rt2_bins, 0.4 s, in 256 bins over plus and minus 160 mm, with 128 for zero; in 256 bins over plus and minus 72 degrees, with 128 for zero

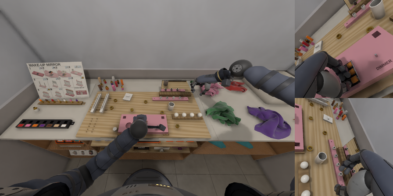R 560 -306 1033, 0 0 -100, 64 77 0, 31, tips 16 23 125, 24 69 126, 6 70 125, -10 40 66, -21 39 60. L 406 26 880, 0 2 -100, -100 -1 0, 7, tips 15 -35 124, 24 -57 125, 7 -58 125, -10 -40 66, -22 -39 60. Base. Head 0 48. Camera 129 0 1455, 67 0 -74, 0 -100 0

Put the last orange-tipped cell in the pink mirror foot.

0 128 128 128 128 128 128 173 128 128 128 128 128 128 128 128 128 128 128 128 128 128 128 128 128 121 128 128 128 255 128 124 128 128 131 128 128 132 128 128 128 128 128 128 128 128 128 128 128 128
